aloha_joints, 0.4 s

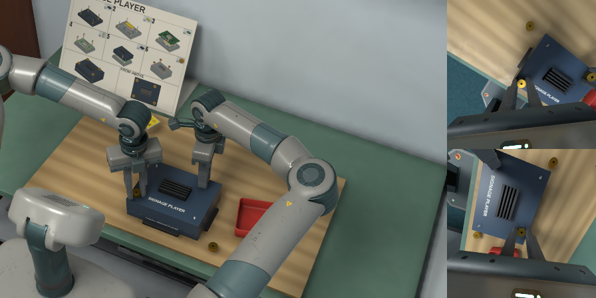R joints 108 20 -101 92 -74 84 -32, 617 -54 895, 0 0 -100, 98 20 0, 24. L joints 116 28 -106 117 -71 77 127, 499 85 893, 0 0 -100, 69 -73 0, 22. Torso joints 542. Base. Camera -455 -482 2214, 65 23 -72, 40 -91 7
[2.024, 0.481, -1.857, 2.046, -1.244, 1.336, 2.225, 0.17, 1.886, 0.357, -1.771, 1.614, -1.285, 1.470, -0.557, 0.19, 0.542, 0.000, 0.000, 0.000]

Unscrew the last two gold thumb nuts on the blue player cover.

[2.084, 0.464, -1.934, 2.046, -1.210, 1.271, 2.805, 0.10, 1.826, 0.364, -1.683, 1.604, -1.334, 1.539, -1.567, 0.10, 0.542, 0.000, 0.000, 0.000]
